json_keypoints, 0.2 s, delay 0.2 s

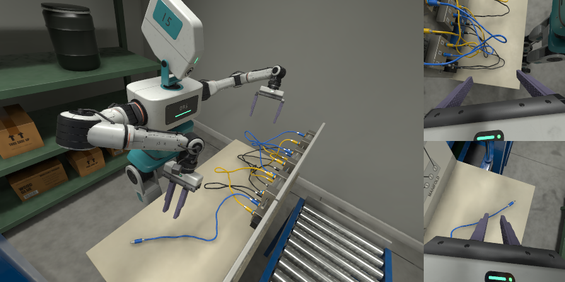R 409 -304 149, 8 -40 -91, -98 -18 0, 34. L 381 410 255, 11 -39 -91, -96 -28 0, 128. Base. Camera 703 -580 764, -44 68 -59, 77 62 14
{"right": {"points": [400.3, -256.1, 258.3, 436.1, -298.9, 148.7, 382.9, -308.9, 148.6]}, "left": {"points": [367.5, 456.5, 364.4, 310.4, 388.8, 254.8, 452.0, 430.5, 254.7]}, "base": [0.0, 0.0, 0.000]}

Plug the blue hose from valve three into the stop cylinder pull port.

{"right": {"points": [373.7, -343.7, 210.6, 386.3, -392.9, 98.6, 334.5, -376.9, 98.9]}, "left": {"points": [367.6, 456.1, 364.7, 310.5, 388.6, 255.0, 452.1, 430.4, 255.0]}}
